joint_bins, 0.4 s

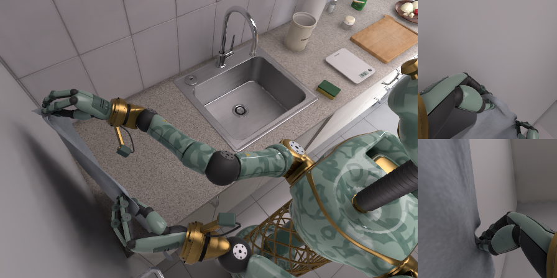R joints 121 5 -77 80 10 61 58, 502 -517 1437, 86 -50 -10, 9 -5 99, 0, tips 12 32 105, 18 39 104, 3 39 105. L joints 118 -16 87 50 20 17 6, 467 -255 1453, 4 -99 15, -99 -6 -9, 0, tips 10 -36 104, 18 -37 104, 4 -42 106. Torso joints 831. Camera 453 -81 1867, -35 -39 -85, -80 60 5

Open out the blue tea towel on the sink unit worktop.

146 139 105 181 48 186 178 0 128 128 128 128 128 128 128 128 128 105 154 142 210 121 150 114 0 128 128 128 128 128 128 128 128 128 128
